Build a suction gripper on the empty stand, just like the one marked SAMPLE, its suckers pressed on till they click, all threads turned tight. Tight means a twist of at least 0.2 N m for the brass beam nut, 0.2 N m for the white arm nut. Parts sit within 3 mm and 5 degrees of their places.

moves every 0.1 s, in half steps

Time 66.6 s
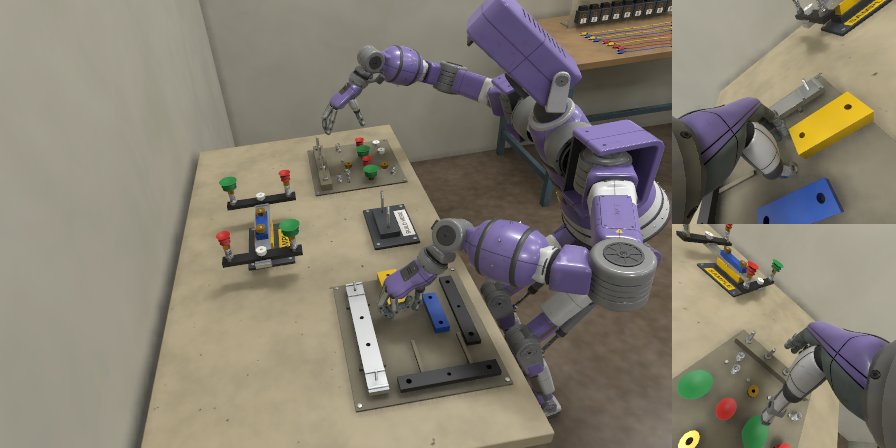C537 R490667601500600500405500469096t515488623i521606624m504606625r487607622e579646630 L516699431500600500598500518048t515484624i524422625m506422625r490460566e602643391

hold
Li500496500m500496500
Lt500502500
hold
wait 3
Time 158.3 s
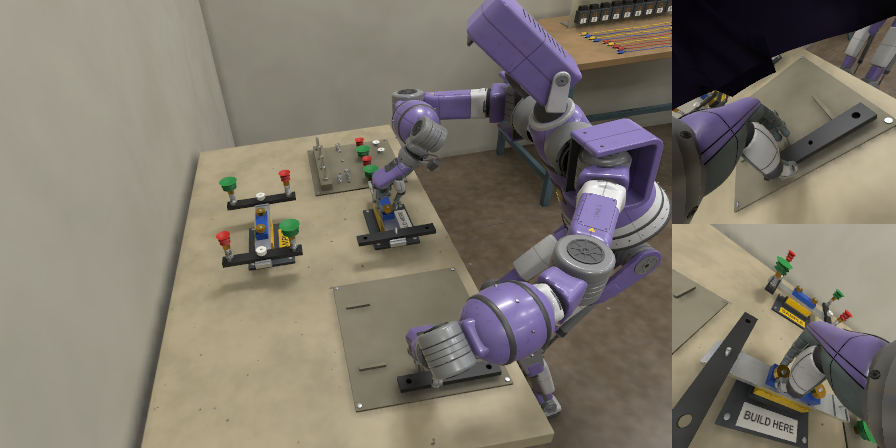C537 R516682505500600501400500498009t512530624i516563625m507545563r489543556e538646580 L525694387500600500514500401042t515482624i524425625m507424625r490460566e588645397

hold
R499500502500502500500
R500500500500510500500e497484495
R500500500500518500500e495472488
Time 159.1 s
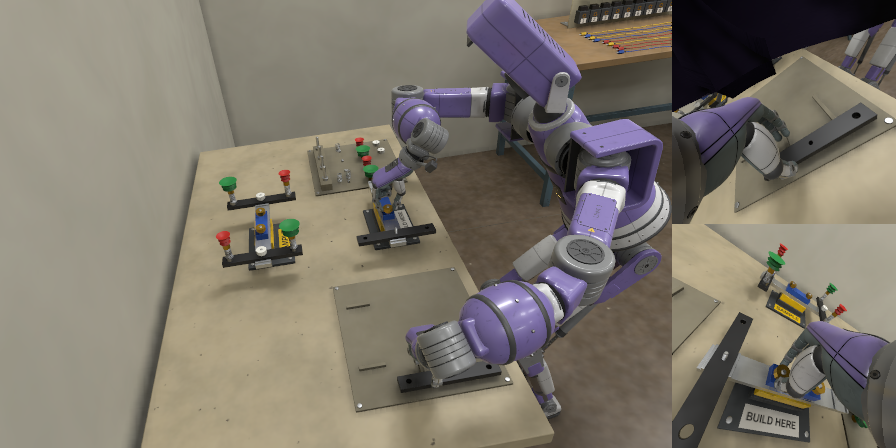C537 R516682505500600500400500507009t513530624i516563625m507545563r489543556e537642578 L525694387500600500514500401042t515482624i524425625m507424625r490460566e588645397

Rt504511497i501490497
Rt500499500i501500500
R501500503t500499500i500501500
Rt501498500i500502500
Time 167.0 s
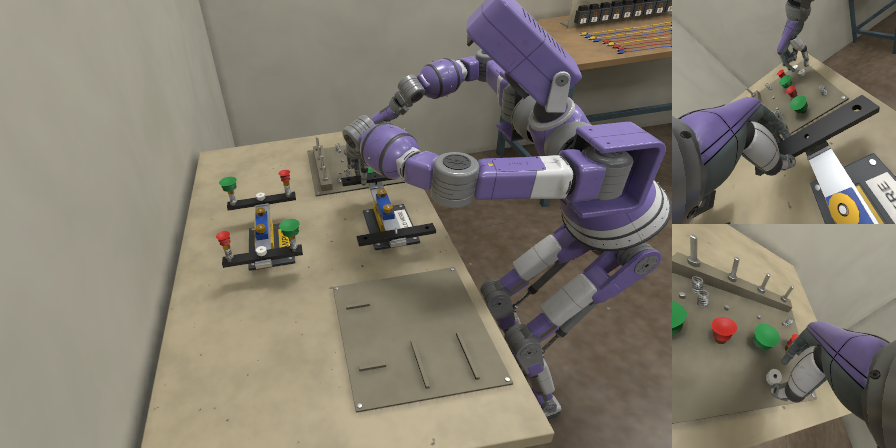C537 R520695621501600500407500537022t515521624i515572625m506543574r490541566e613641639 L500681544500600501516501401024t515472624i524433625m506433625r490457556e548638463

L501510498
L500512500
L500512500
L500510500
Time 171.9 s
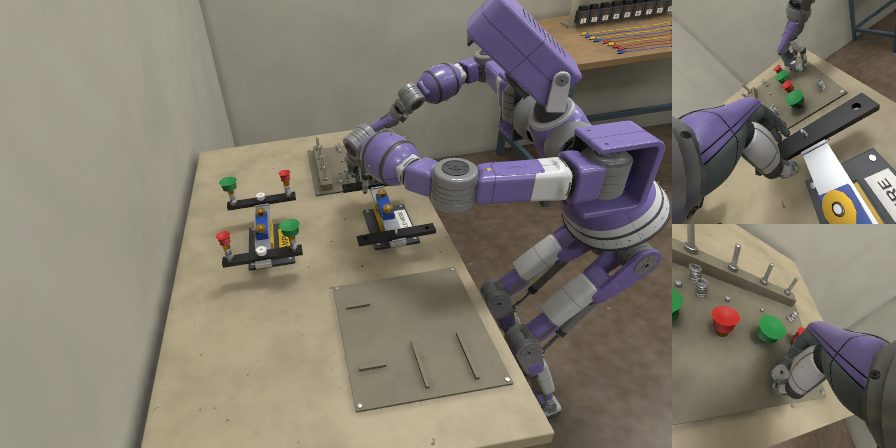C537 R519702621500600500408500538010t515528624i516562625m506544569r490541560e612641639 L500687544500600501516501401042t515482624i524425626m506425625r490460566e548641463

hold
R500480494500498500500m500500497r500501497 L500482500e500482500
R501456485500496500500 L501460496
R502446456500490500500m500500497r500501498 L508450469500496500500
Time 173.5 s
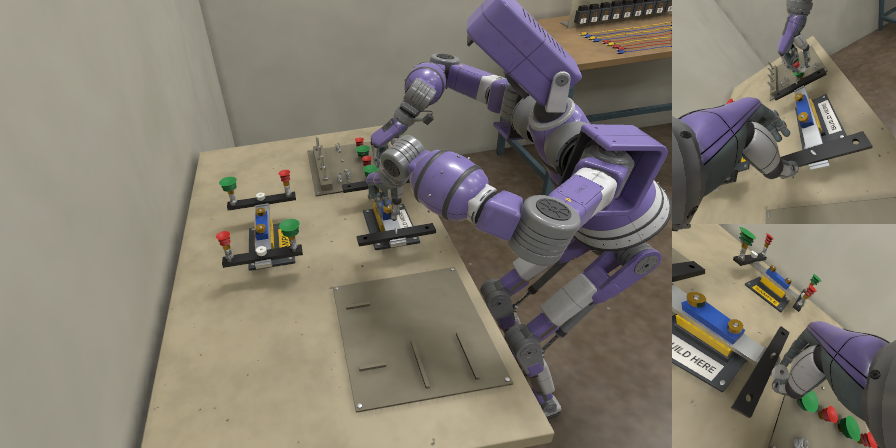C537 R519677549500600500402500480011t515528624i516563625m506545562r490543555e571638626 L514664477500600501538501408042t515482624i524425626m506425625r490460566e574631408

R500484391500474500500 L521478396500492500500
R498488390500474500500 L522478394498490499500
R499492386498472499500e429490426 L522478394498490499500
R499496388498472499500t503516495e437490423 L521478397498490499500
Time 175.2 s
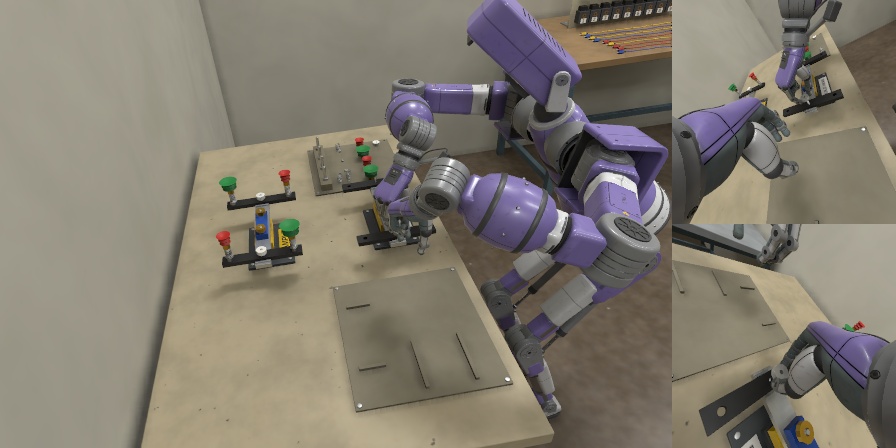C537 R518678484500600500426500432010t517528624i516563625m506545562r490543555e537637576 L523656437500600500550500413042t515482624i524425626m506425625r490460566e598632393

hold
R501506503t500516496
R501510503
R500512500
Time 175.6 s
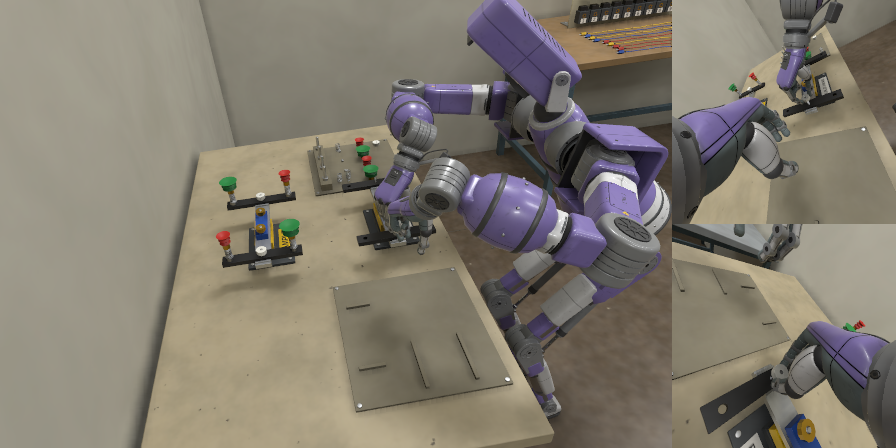C537 R518679484500600500426500432011t517528624i516563625m506545562r490543555e537637577 L523656437500600500550500413042t515482624i524425626m506425625r490460566e598632393

R500512500500498500500
R500512500
R500512500
R500512500
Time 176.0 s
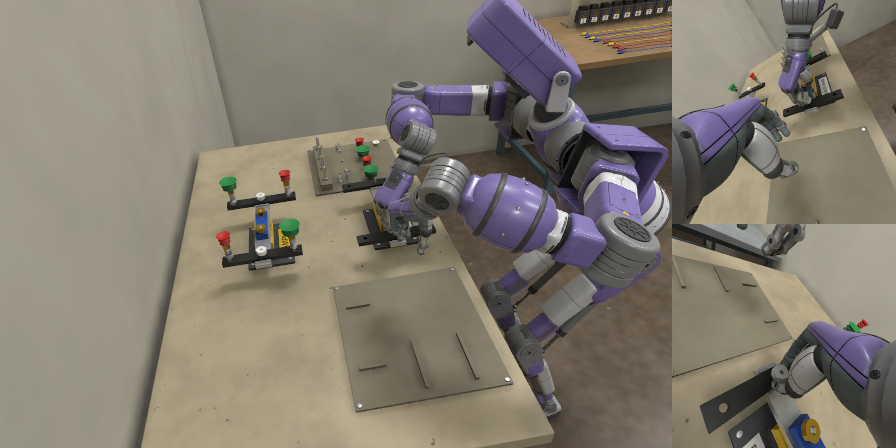C537 R518682484500600500427500432010t517528624i516563625m506545562r490543555e537639577 L523656437500600500550500413042t515482624i524425626m506425625r490460566e598632393

R500508500
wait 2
Rt500511497i501489497
Rt500503499i500497499
Rt500499500i500501500
Rt500499500i500501500
Rt500498500i500501500
Rt500498500i500502500
Rt499495500i500505500m500499502r500499502
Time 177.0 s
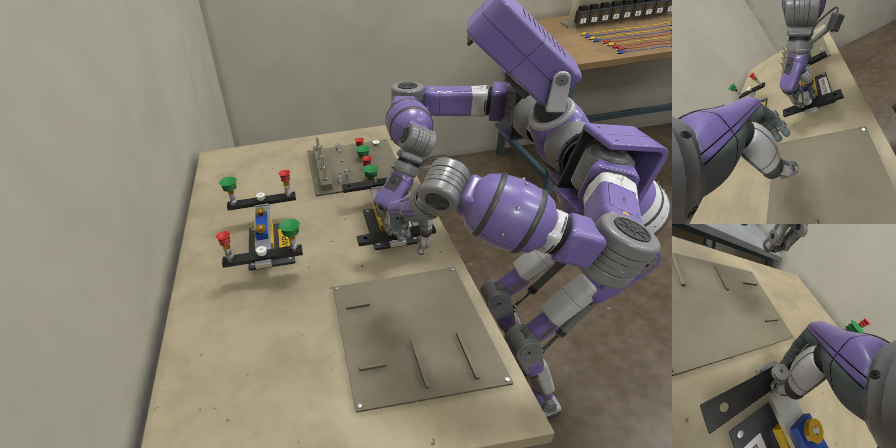C537 R518683484500600500427500432014t517526624i516566626m506545562r490543555e537640577 L523656437500600500550500413042t515482624i524425626m506425625r490460566e598632393

Rt499497500i500505500m500499506r500498506
Rm500500507r500497507
R500500500t499500500i499501500m500501507r500498507
Rm500500506r500499505
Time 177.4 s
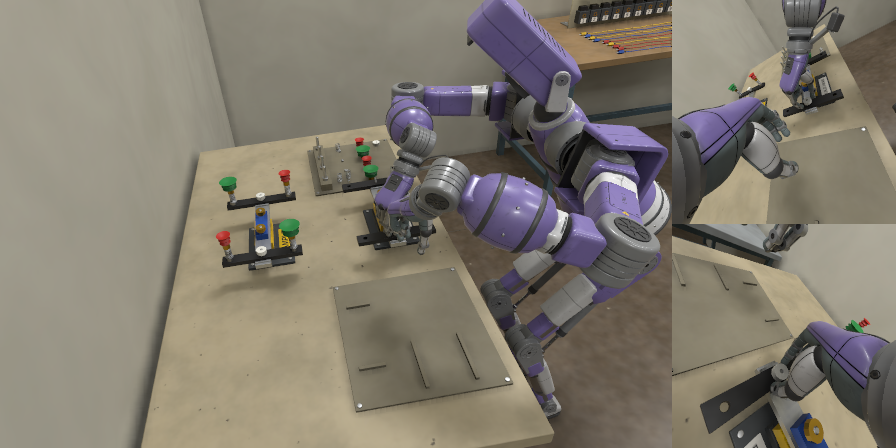C537 R518683484500600500427500432019t516523624i516570626m506544569r490540562e537640577 L523656437500600500550500413042t515482624i524425626m506425625r490460566e598632393

Rm500500502
Rm500500502r500500502
Rm500500502
Rm500500502
R504500495
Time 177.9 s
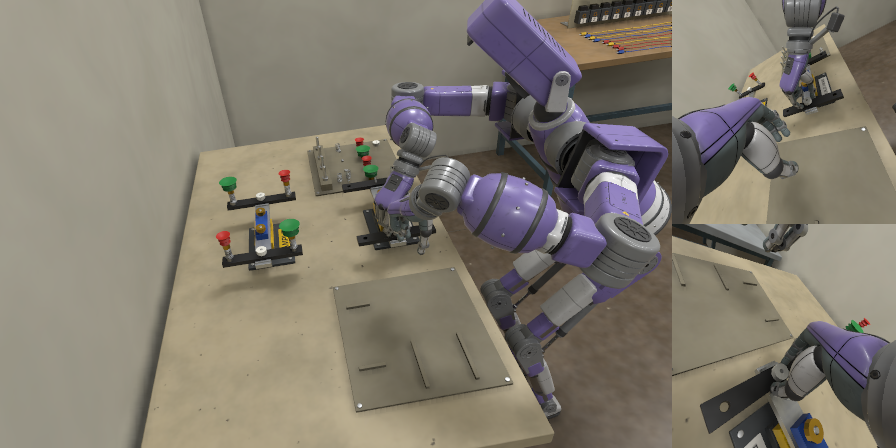C537 R518683484500600500427500432019t515523624i515570626m506544574r490540566e537640577 L523656437500600500550500413042t515482624i524425626m506425625r490460566e598632393

R519500481501502498500m500500501e496490480
R534500473
R539500496
R533500521
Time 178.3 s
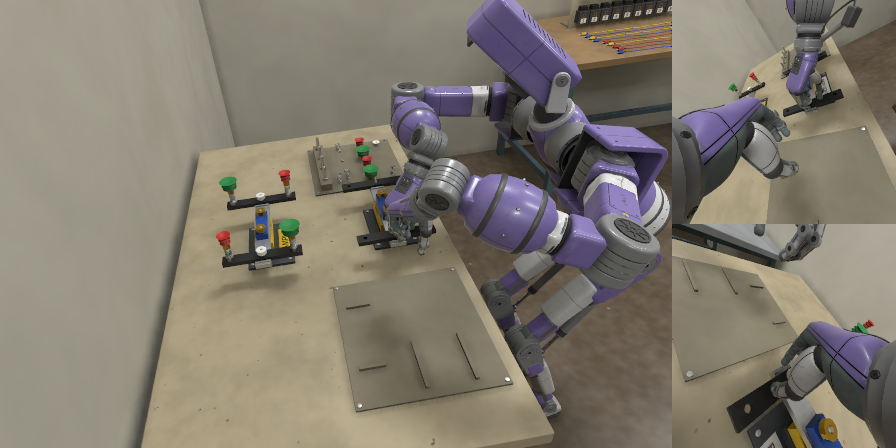C537 R525683482500600500426500432019t515523624i515570626m506544574r490540566e537638574 L523656437500600500550500413042t515482624i524425626m506425625r490460566e598632393

R503500524
R474500515
R466500514
R468500527
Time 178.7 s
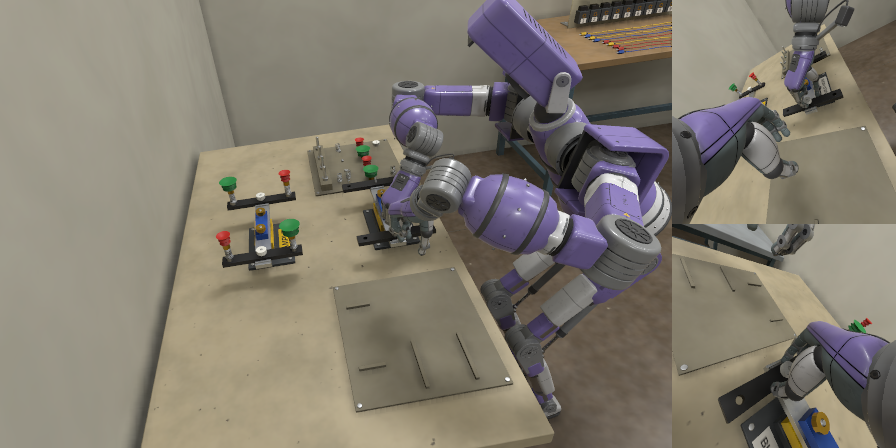C537 R521683485500600500427500432021t515523624i516574626m506544574r490540566e537639577 L523656437500600500550500413042t515482624i524425626m506425625r490460566e598632393

R478502541
R484502537i499494499
R463500490i500493498e497496484
R445498450i500498499e488494448
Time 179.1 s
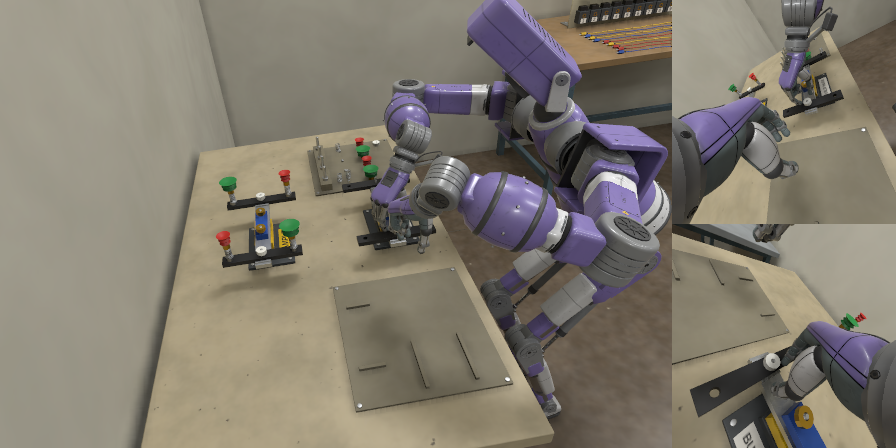C537 R515683487501600500426500432019t515523624i515569625m506544574r490540566e538639581 L523656438500600499550500413042t515482624i524425626m506425625r490460566e598632393

R475500454
R518502478i500501501
R532498485
R531500475
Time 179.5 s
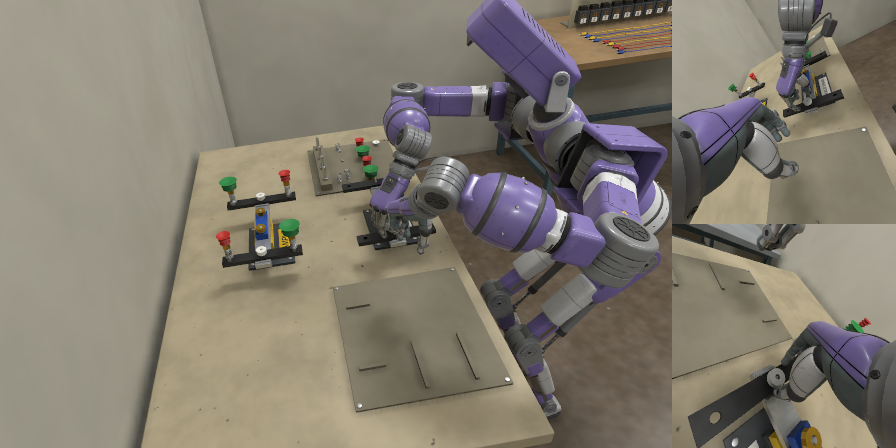C537 R516683482501600500426501432023t510520624i515571626m506544574r490540566e537639575 L523656438500600499550500413042t515482624i524425626m506425625r490460566e598632393

R519500460t507502501
R516500465t508507500
R539500509t506510500
R556500548t501504499e507490542
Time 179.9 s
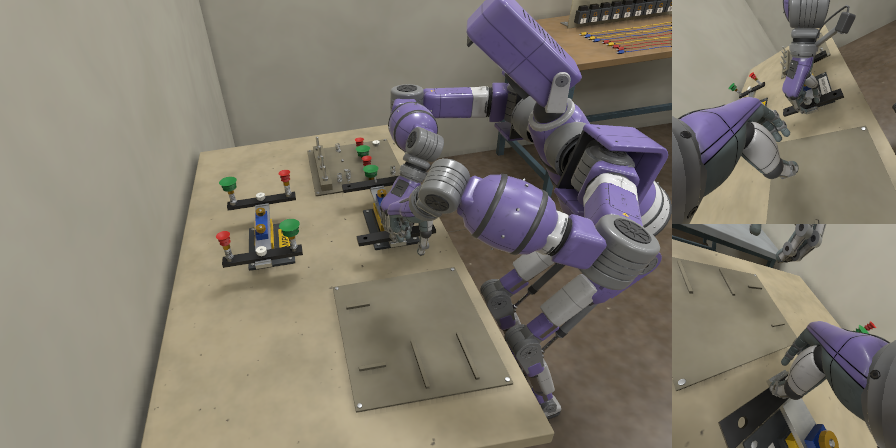C537 R523683480501600500426501432018t518524625i515571626m506544574r490540566e536639571 L523656437500600500550500413042t515482624i524425626m506425625r490460566e598632393

R524498543t498500500e507492542
R482498524
R467502517
R468502527
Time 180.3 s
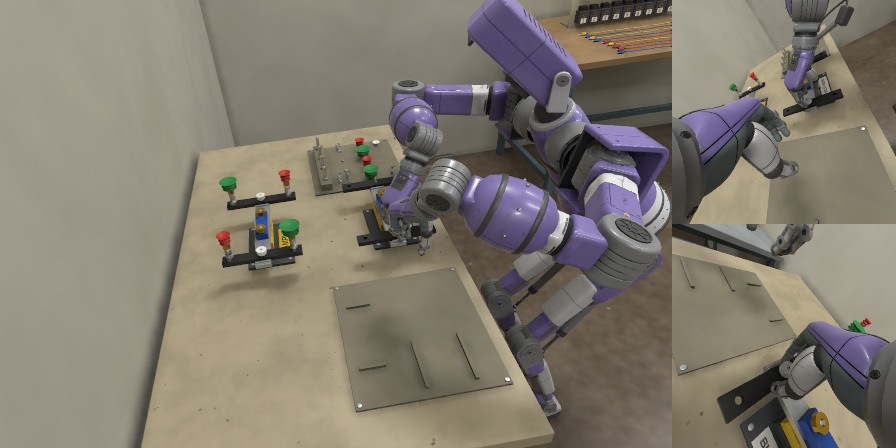C537 R521683485500600500427500432021t515524625i516575626m506544574r490540566e537638578 L523656437500600500550500413042t515482624i524425626m506425625r490460566e598632393

R481502540
R484502535i499493499
R461500491
R444500452i500497499
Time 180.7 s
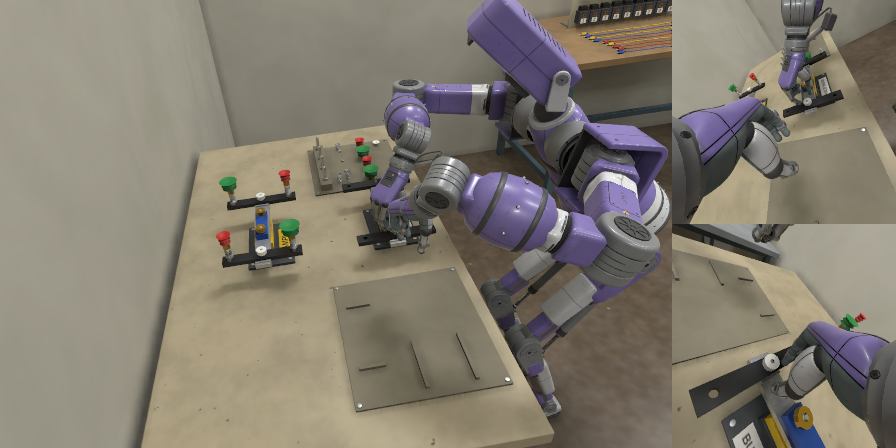C537 R514683487501600500426500432018t515523625i515570625m506544574r490540566e538639581 L523656438500600499550500413042t515482624i524425626m506425625r490460566e598632393

R477500455i501500500
R518500476i500501500
R533498483
R531500475t505500500e496494480
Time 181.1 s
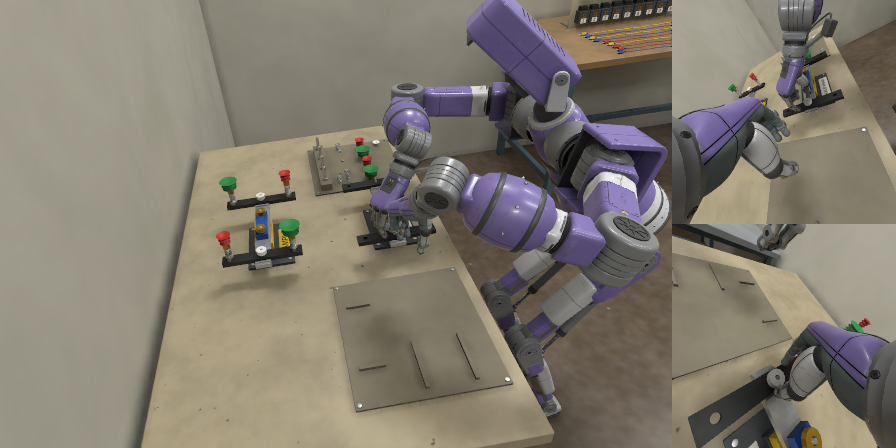C537 R516683482500600500426501432022t509520625i515570625m506544574r490540566e537640575 L523656438500600499550500413042t515482624i524425626m506425625r490460566e598632393

R519500462t508502500e495490469
R517500466t509506499
R540498507t506510499
R554502547t501504499
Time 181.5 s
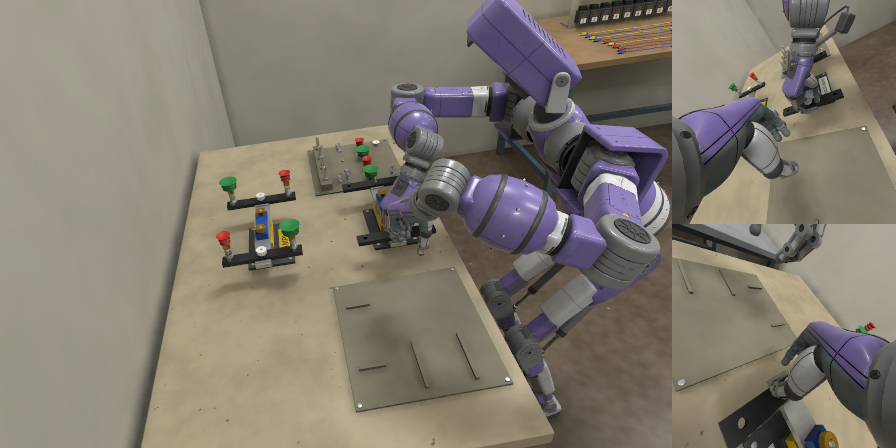C537 R523683480500600500426500432018t518524624i515570625m506544574r490540566e536638571 L523656437500600500550500413042t515482624i524425626m506425625r490460566e598632393

R523500545t498500500
R482500522
R468500515
R468500527
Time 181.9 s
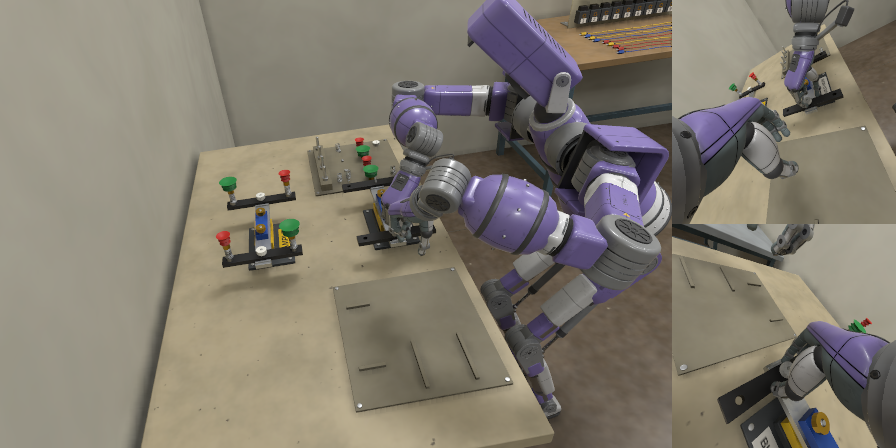C537 R521683485500600500427500432021t516524624i516575626m506544574r490540566e537639577 L523656437500600500550500413042t515482624i524425626m506425625r490460566e598632393

R480500542
R484500535i499494499
R461500489i500492499e497494484
R445500450i500497500
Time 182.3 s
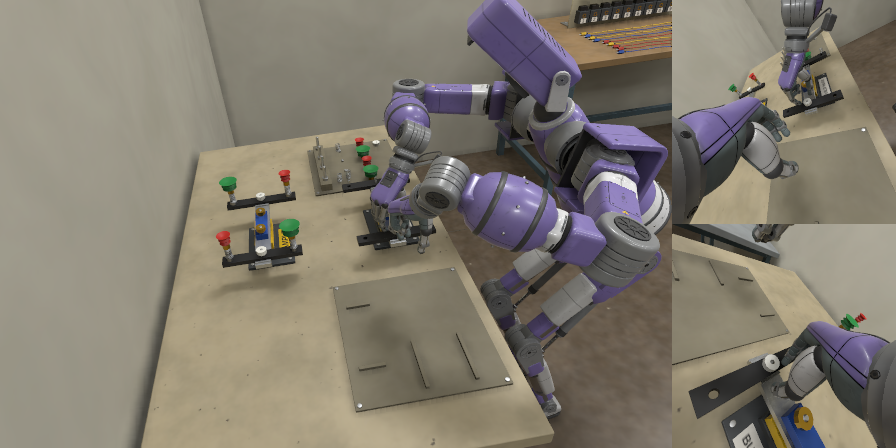C537 R514683487501600500426500432018t515523624i515570625m506544574r490540566e538639581 L523656438500600499550500413042t515482624i524425626m506425625r490460566e598632393

R478500457i501500500
R519502481i500501500
R532498485
R528500478
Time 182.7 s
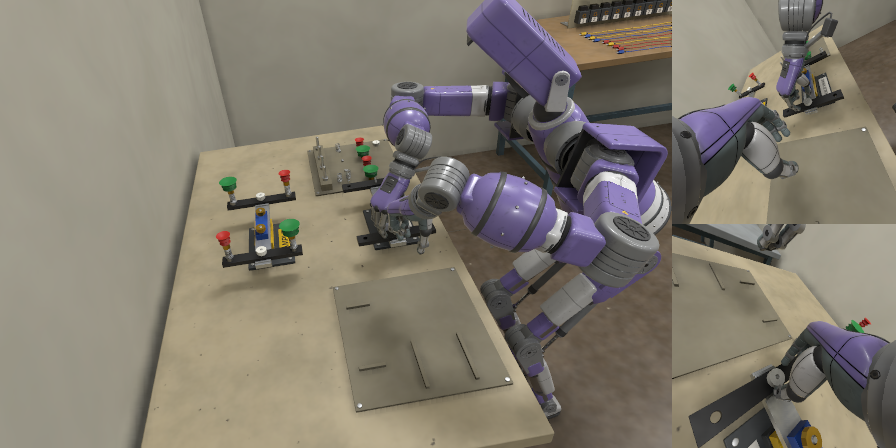C537 R516683482501600500426501432022t510520624i515570625m506544574r490540566e537639575 L523656438500600499550500413042t515482624i524425626m506425625r490460566e598632393

R517500480t507502500
Rt508506500
Rt506508500
Rt504509499
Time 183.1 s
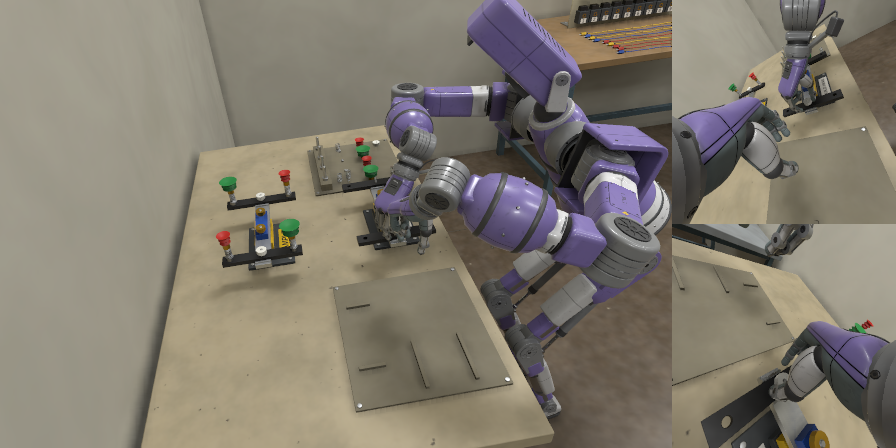C537 R518683481501600500426501432023t516519625i515570625m506544574r490540566e536639573 L523656438500600499550500413042t515482624i524425626m506425625r490460566e598632393

Rt502509499
R500500487t501509499
R501500471t500509499
R520500485t500509499
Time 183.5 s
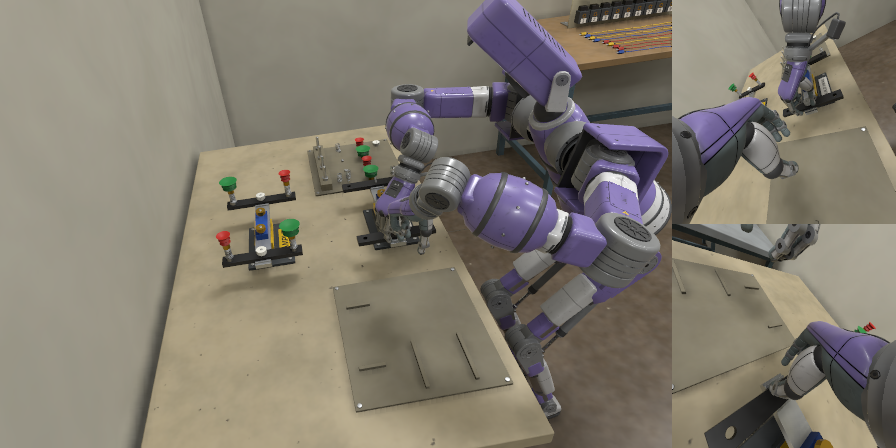C537 R518683477501600500426501432016t518526624i515570625m506544574r490540566e536639570 L523656437500600500550500413042t515482624i524425626m506425625r490460566e598632393

R551500531t498506499e505490531
R546498551t498498500e507494549
R503498535t498495500e506500533
R474500517
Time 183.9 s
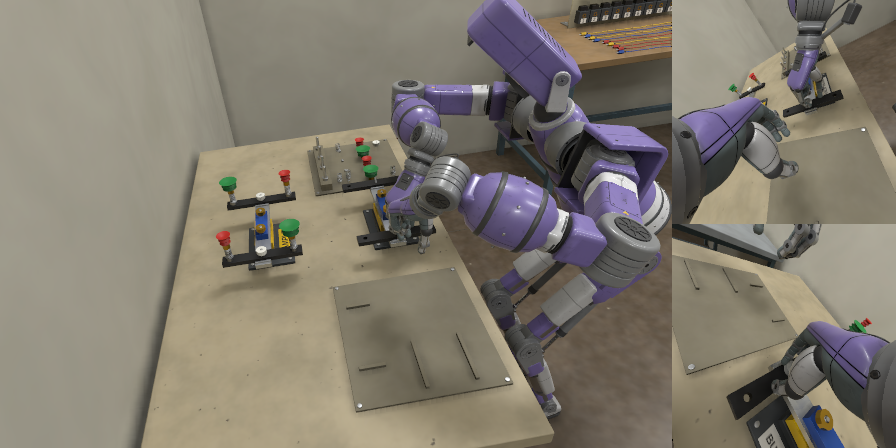C537 R524683484500600499427500432017t516525624i516570625m506544574r490540566e537638577 L523656438499600500550500413042t515482624i524425626m506425625r490460566e598632393

R465502518
R472502533
R485502546
R477502520i500493499
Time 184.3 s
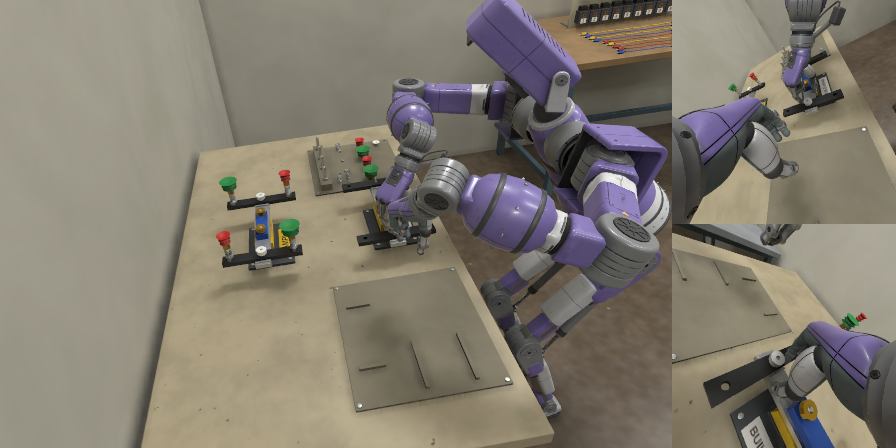C537 R519683491501600500426500432019t516524624i515572625m506544574r490540566e538639582 L523656438500600500550500413042t515482624i524425626m506425625r490460566e598632393

R449500469
R454500447i500498500
R495500465i500501500
R528500484e497494489
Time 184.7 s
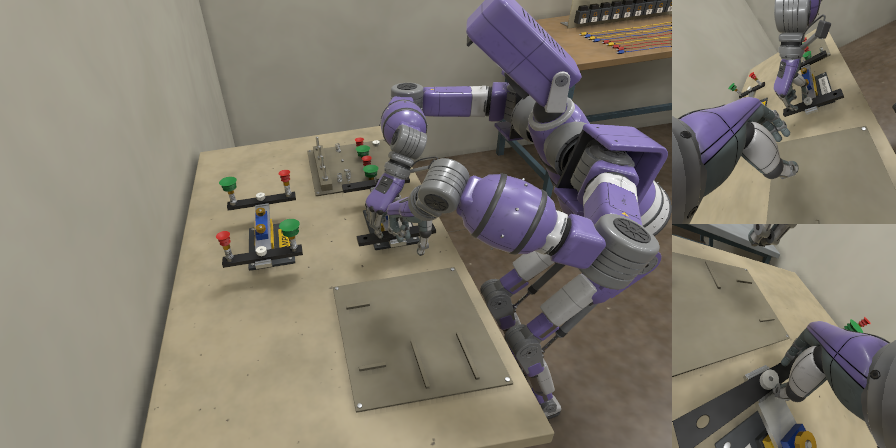C537 R514683483501600501426501432019t511523624i515570625m506544574r490540566e537639575 L522656437500600500550500413042t515482624i524425626m506425625r490460566e598632393

R533498481e497488482
R527498469t506501501e496492473
R516500459t508504501
R523502480t508508500
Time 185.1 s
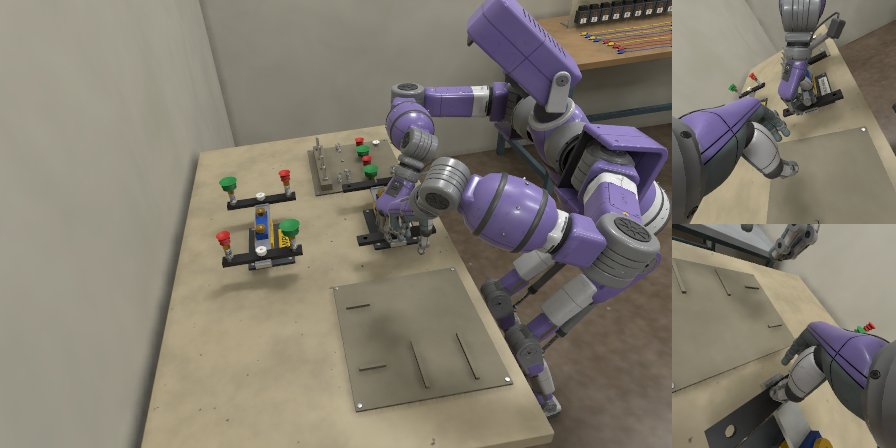C537 R519683477501600500426501432022t516520625i515571625m506544574r490540566e536638570 L523656437500600500550500413042t515482624i524425626m506425625r490460566e598632393

R550500529t504509499
R546500551t500502499
R504500533t498500500
R474500517t497498500
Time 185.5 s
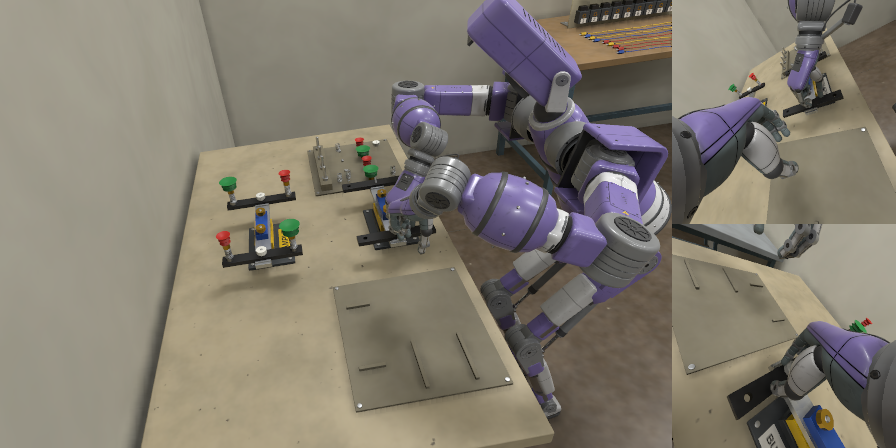C537 R524683484500600500427500432018t516524624i516570625m506544574r490540566e537639576 L523656438500600500550500413042t515482624i524425626m506425625r490460566e598632393

R465500518
R472502533i498498500
R486502544
R477500518i500493500e504494514
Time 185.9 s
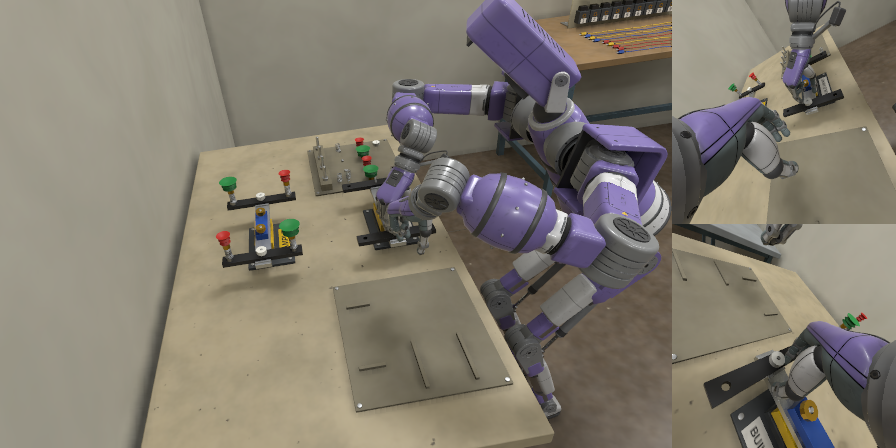C537 R519683490501600500426500432020t515523624i514572626m506544574r490540566e538639582 L523656438500600500550500413042t515482624i524425626m506425625r490460566e598632393

R449498469i500494499
R454500449i500498500
R496502467i500501500
R526500483
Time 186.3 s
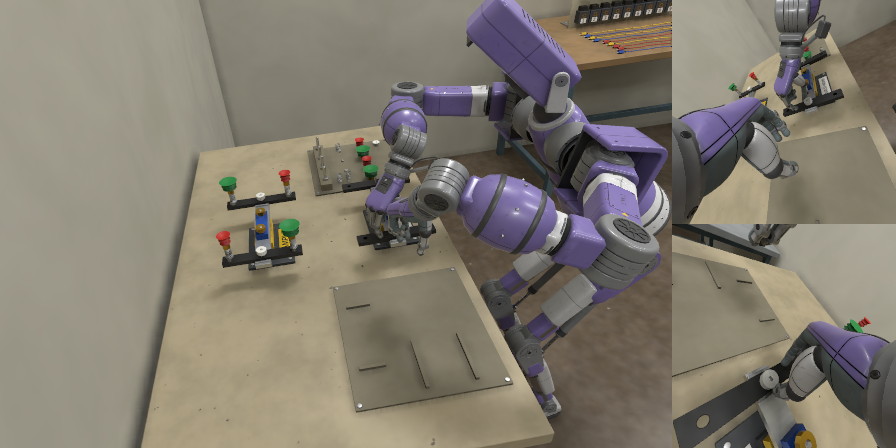C537 R513683483501600501426501432019t511523624i515570625m506544574r490540566e537639575 L522656437500600500550500413042t515482624i524425626m506425625r490460566e598632393

R533498481
R527500469t506501501
R516500459t508504500
R523500480t509509500
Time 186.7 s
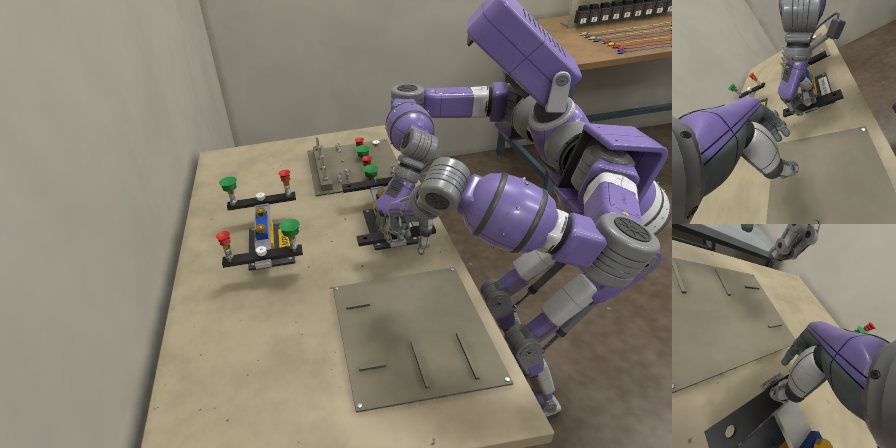C537 R519683477501600500426501432022t515520625i515571626m506544574r490540566e536639570 L523656437500600500550500413042t515482624i524425626m506425625r490460566e598632393

R550500529t505510499e504494527
R546498551t500502500e508490547
R503498535t497499500
R474500517
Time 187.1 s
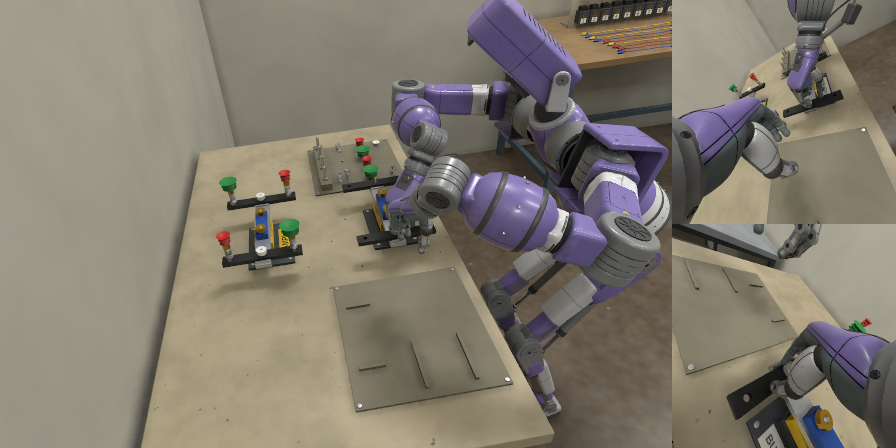C537 R524683484500600500427500432018t516524624i516570626m506544574r490540566e537638576 L523656438500600500550500413042t515482624i524425626m506425625r490460566e598632393

R467502519i499500500
R472502533
R481502546i498496499
R487502527
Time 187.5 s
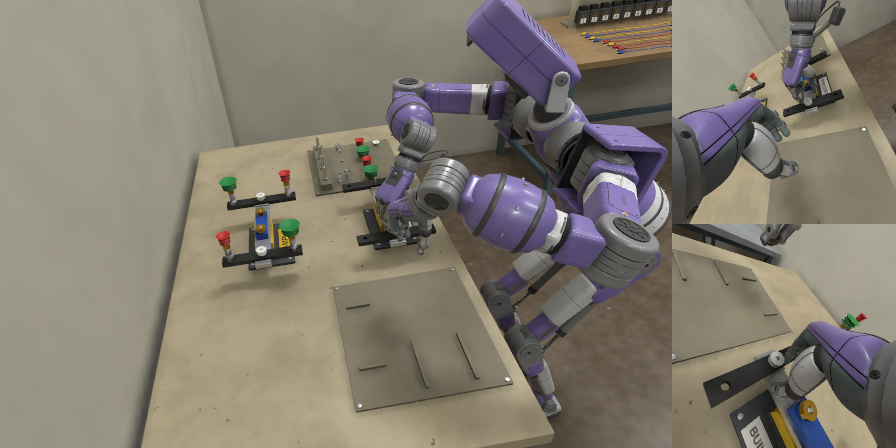C537 R519683491501600500426500432019t515524625i514572625m506544574r490540566e538639582 L523656438500600500550500413042t515482624i524425626m506425625r490460566e598632393

R479500487i500494499
R484500465i501499500
R504500463
R516500476
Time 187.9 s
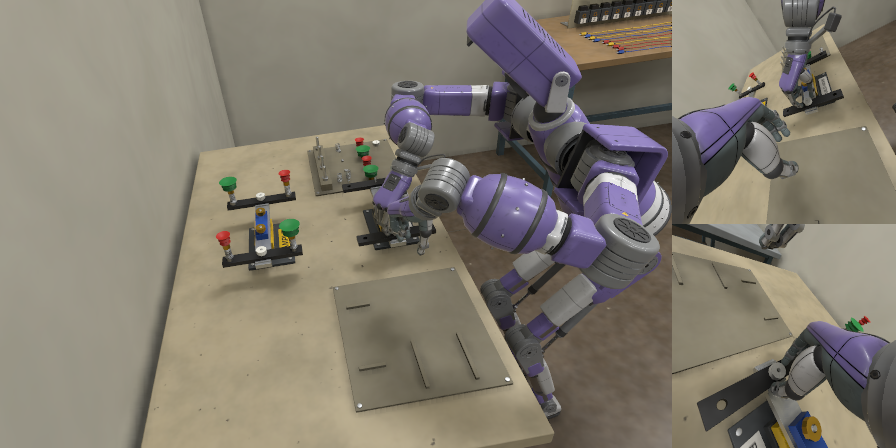C537 R518683484501600500426501432018t515523625i515570625m506544574r490540566e537639578 L523656437500600500550500413042t515482624i524425626m506425625r490460566e598632393

hold
hold
R500500500
hold
R500500500500496500500
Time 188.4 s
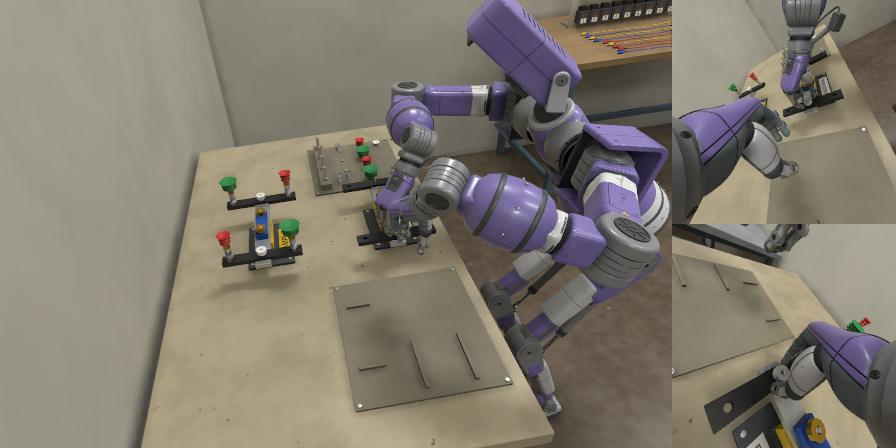C537 R519683484500600500427500432018t515523625i516570625m506544574r490540566e537639576 L523656437500600500550500413042t515482624i524425626m506425625r490460566e598632393

R498502499500490500500
R498502499500486500500
R498502499499486502500
R500502500499490502500
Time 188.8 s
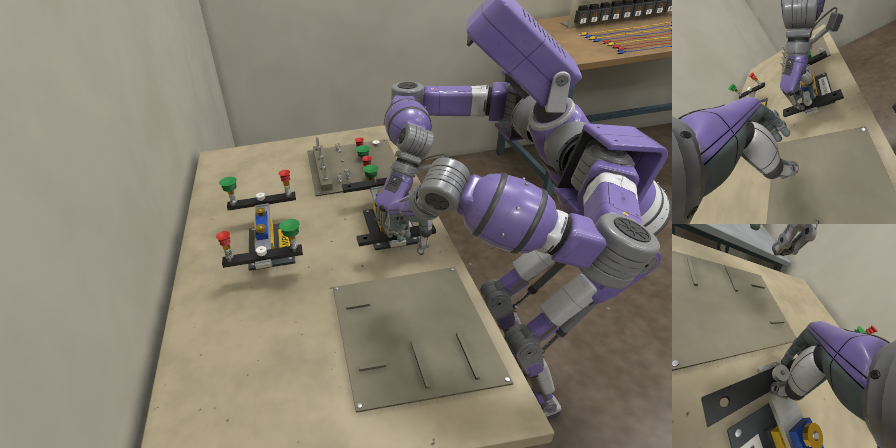C537 R518683484500600500433500426018t515523625i516570625m506544574r490540566e537640577 L523656437500600500550500413042t515482624i524425626m506425625r490460566e598632393

R500502500500496500500
Re500492500
R500500500
Rt500505500i500496500
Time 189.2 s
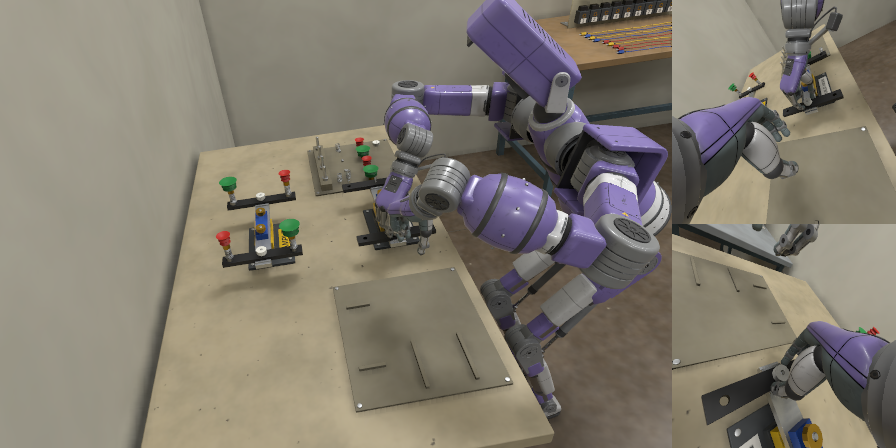C537 R518683484500600500434500425018t515524624i516570625m506544574r490540566e537639578 L523656437500600500550500413042t515482624i524425626m506425625r490460566e598632393

hold
Rt500505500
Rt500502500i500496500
Rt500500499i500496500
Ri500496500
Rt500508498i500494498
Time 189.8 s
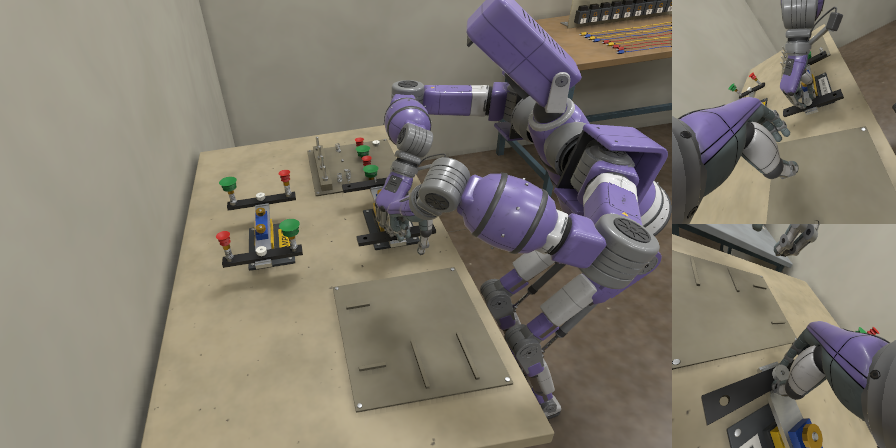C537 R518683484500600500434500425011t515528624i515564625m506544574r490540566e537639578 L523656437500600500550500413042t515482624i524425626m506425625r490460566e598632393

Rt502524493i503480493m500500497r500500498
Rt504537485i506468484r500500497
Rt505539482i507465481m500500497
R500500500500508500500t505539482i507464481m500500497r500500497
R500500500500524500500m500500497r500500497
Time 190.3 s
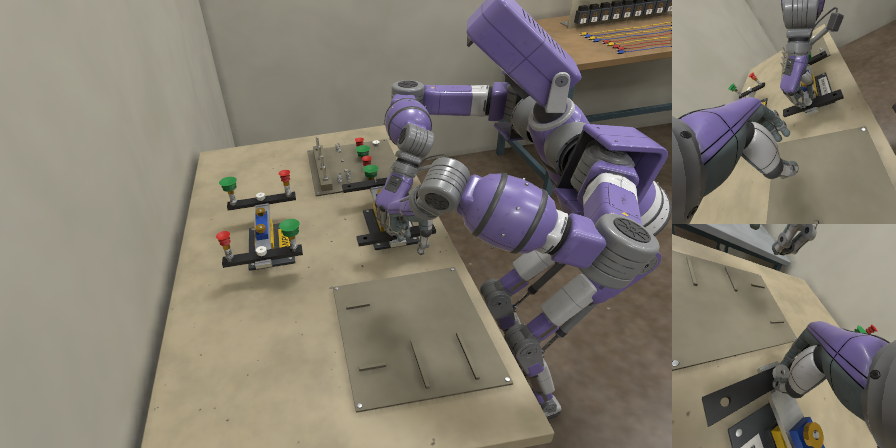C537 R519683484500600500430500428009t515530624i516563625m506544570r490540562e537639577 L523656438500600500550500413042t515482624i524425626m506425625r490460566e598632393

R500500500500534500500m500500497
R500500500500536500500m500500497r500500497
R500500500500536500500
R500500500502538501500m500500497r500501497
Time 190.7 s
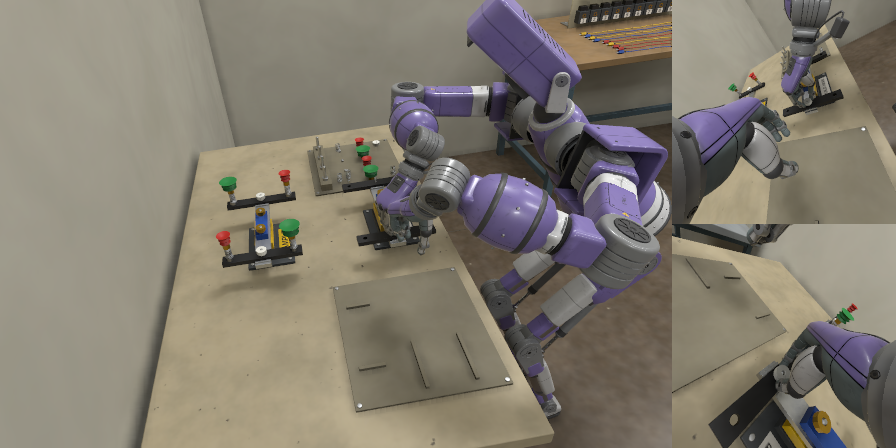C537 R519683483500600500414500449008t510530624i516562625m507544567r490540559e536638573 L523656437500600500550500413042t515482624i524425626m506425625r490460566e598632393

R499500502502538501500
R499500502500538500500t512538482m500500497r500501498e498488468
R499500502500538500500
R499500502500538500500t514538482m500501498r500501499
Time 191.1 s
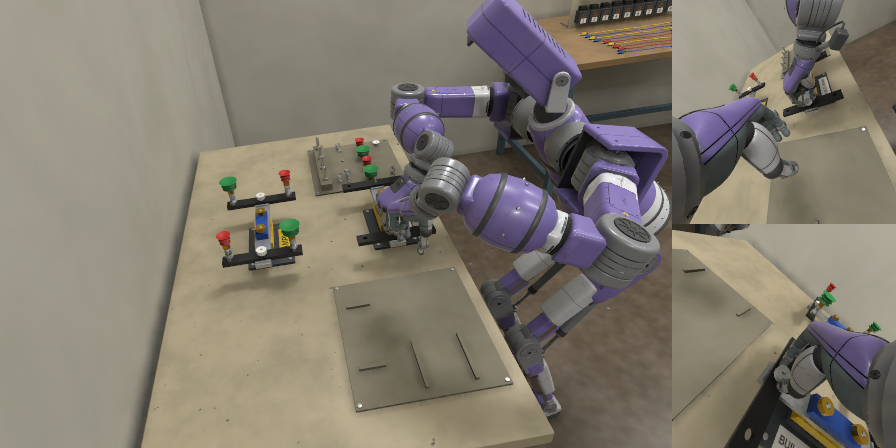C537 R519683483500600500403500475008t509530623i517562625m507544564r490541557e536637566 L523656437500600500550500413042t515482624i524425626m506425625r490460566e598632393

R499500502502528501500
R499500502502514501500t515539481i506466482m500501499r500501499
hold
hold
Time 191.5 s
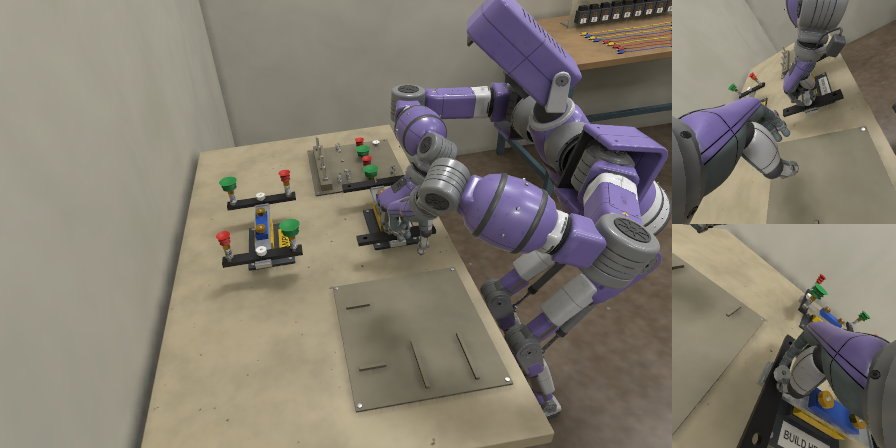C537 R519683483500600500401500485008t509530623i517562625m507545563r490543556e536636563 L523656437500600500550500413042t515482624i524425626m506425625r490460566e598632393

R499500502500516500500t516539481r500501500
R499500502500530500500
R499500502500522500500
hold
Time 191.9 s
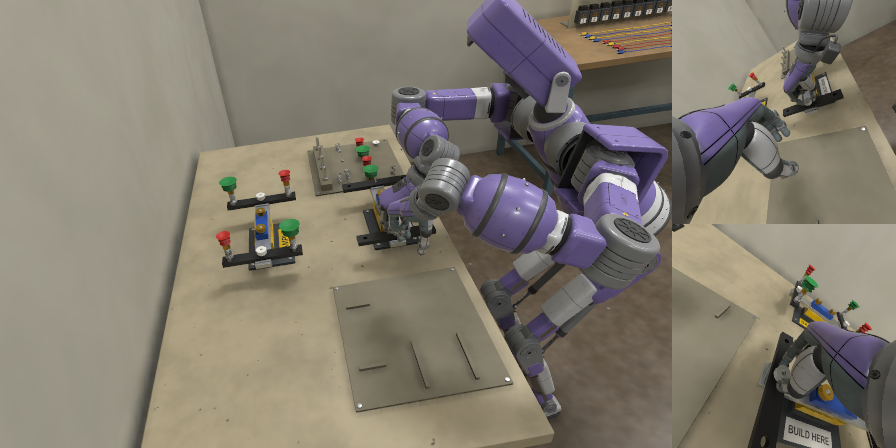C537 R519683483500600500400500498008t509530624i517562625m507545563r490543556e536637560 L523656437500600500550500413042t515482624i524425626m506425625r490460566e598632393

Rt517539480
hold
R501500503502504501500
R499500502500518500500e501492484
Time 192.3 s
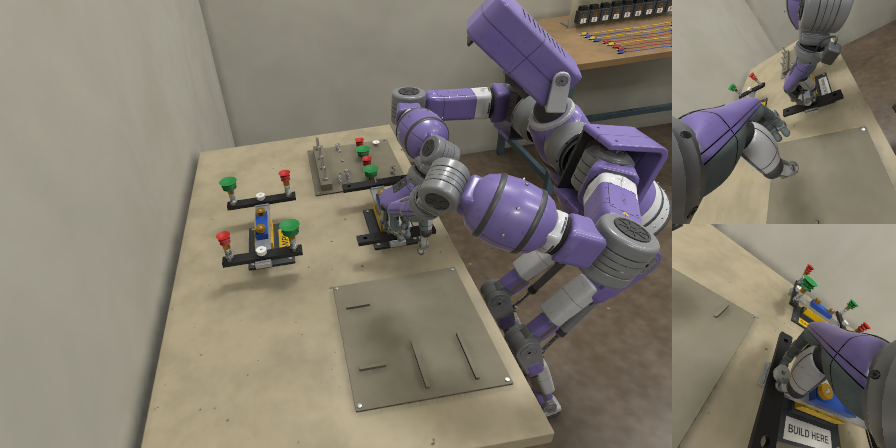C537 R519683484500600500400500500009t511530624i517562625m507545563r490543556e536637559 L523656437500600500550500413042t515482624i524425626m506425625r490460566e598632393

R500500500500528500500e502484473
R500500500500522500500t517539480
hold
hold
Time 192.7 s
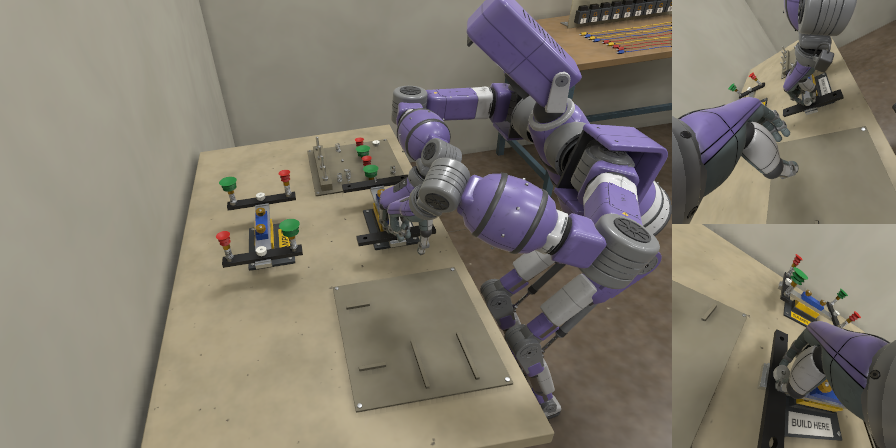C537 R518683484500600500401500512009t511530624i517562625m507545563r490543556e536635556 L523656437500600500550500413042t515482624i524425626m506425625r490460566e598632393

Rt514531488i504473488
Rt505511497i501490497
Rt500499500i500501500
Rt500499500i500501500
Rt501499500i500502500
Rt501498500i500502500
